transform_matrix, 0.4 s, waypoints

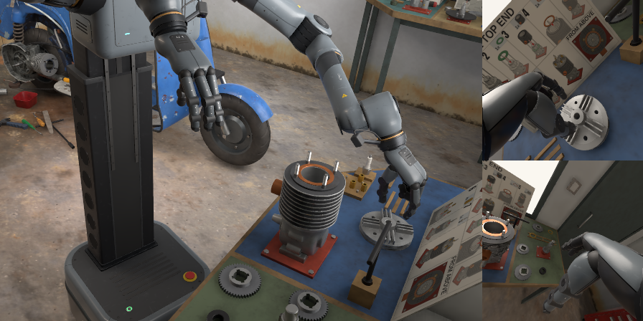R 476 -134 344, 13 -1 -99, 98 -13 13, 96, tips 17 -13 122, 29 106 123, 6 107 125, -18 107 121. L 698 279 87, 0 0 -100, -99 -11 0, 32, tips 16 -13 124, 26 -79 125, 6 -44 75, -13 -40 67. Base. Camera 1098 -606 755, -60 58 -55, 65 76 9
right matrix: 0.134 0.982 0.131 0.476 0.991 -0.133 -0.013 -0.134 0.005 0.132 -0.991 0.344; gripper: 0.096; thumb: 0.017 -0.013 0.122; index: 0.029 0.106 0.123; middle: 0.006 0.107 0.125; ring: -0.018 0.107 0.121
left matrix: 0.114 -0.994 -0.001 0.698 -0.994 -0.114 -0.001 0.279 0.001 0.001 -1.000 0.087; gripper: 0.032; thumb: 0.016 -0.013 0.124; index: 0.026 -0.079 0.125; middle: 0.006 -0.044 0.075; ring: -0.013 -0.040 0.067
base: 0.000 0.000 0.000

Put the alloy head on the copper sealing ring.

right matrix: 0.134 0.982 0.131 0.476 0.991 -0.133 -0.013 -0.134 0.004 0.132 -0.991 0.344; index: 0.029 0.106 0.124
left matrix: 0.113 -0.993 -0.011 0.697 -0.994 -0.113 0.006 0.280 -0.007 0.010 -1.000 0.036; gripper: 0.031; ring: -0.013 -0.040 0.068
